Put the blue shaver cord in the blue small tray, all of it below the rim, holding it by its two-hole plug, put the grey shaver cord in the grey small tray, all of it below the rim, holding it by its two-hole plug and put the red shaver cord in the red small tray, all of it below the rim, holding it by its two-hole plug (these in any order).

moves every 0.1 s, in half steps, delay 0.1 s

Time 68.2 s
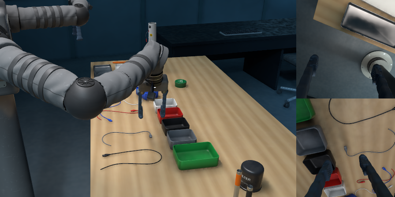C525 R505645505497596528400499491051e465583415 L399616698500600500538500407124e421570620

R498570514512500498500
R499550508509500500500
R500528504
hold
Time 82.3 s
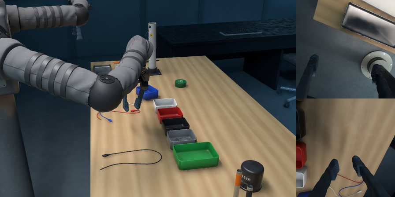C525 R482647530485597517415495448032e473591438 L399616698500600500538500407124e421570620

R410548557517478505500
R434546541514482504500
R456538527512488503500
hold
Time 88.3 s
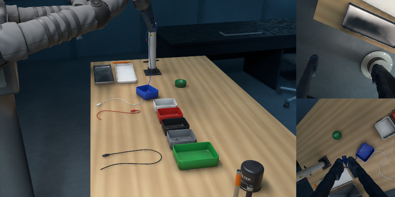C525 R508586609528593525476532408010e457553520 L399616698500600500538500407124e421570619

hold
R502502501501500498500
R500500500
hold
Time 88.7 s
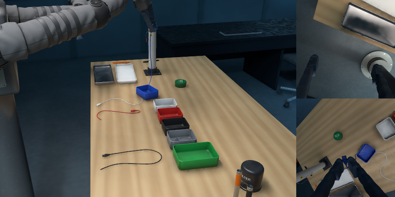C525 R509586609529592525476533409010e457553521 L399616698500600500538500407124e421570620

hold
R499508497
R499518497
R500536496503500499500
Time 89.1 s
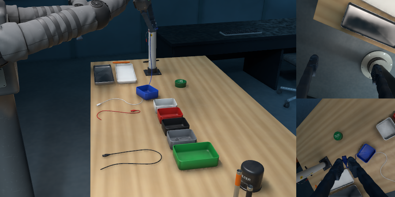C525 R509587609530592525476533409010e458553520 L399616698500600500538500407124e421570620

R502550494
R516562489503500499500
R530568480503500499500
R532572457503500497500
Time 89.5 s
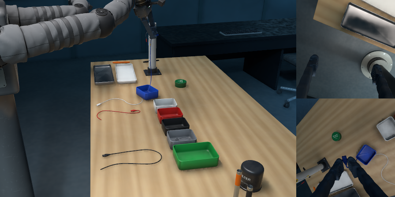C525 R510595608530592526476534409010e461559516 L399616698500600500538500407124e421570620

R514574437
R474576439503500497500
R436578461
R415580509503498499500
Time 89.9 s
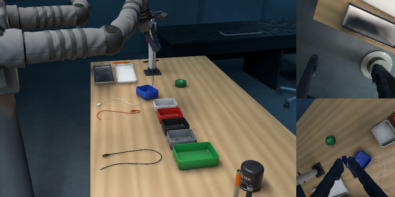C525 R511608599532590528477537410010e469571504 L399616698500600500538500407124e421570620

R422580549
R450580585
R487578601499500502500
R533580590
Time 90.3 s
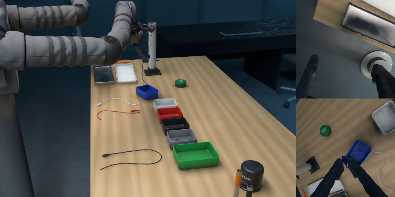C525 R499621607532590529478537410010e468580505 L399616698500600500538500407124e421570620

R568578569
R596578524
R608576482
R598574436
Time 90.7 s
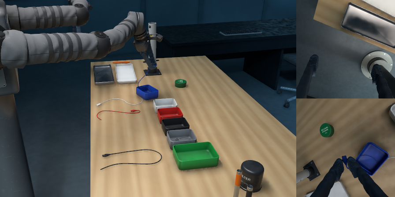C525 R510635617531591528477536410010e456580522 L399616698500600500538500407124e421570619

R574570406499500497500e559552410
R523562392496500498500
R469556400494502499500
R419550445491502500500
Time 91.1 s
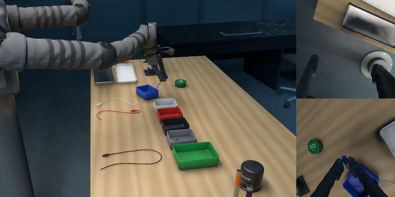C525 R520647602532591527477535409010e462587511 L399616698500600500538500407124e421570620

R396546498490502502500
R409542543488500503500
R439540565488502503500
R475538552488502502500
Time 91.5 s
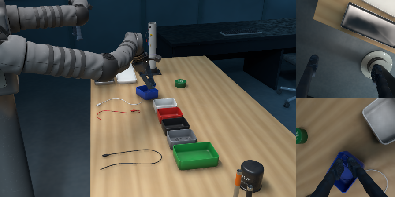C525 R505654601532592522476530408010e464595504 L399616698500600500538500407124e421570620

R494534534488502502500
R503530514
R502528505496500500500
R502528501498500499500
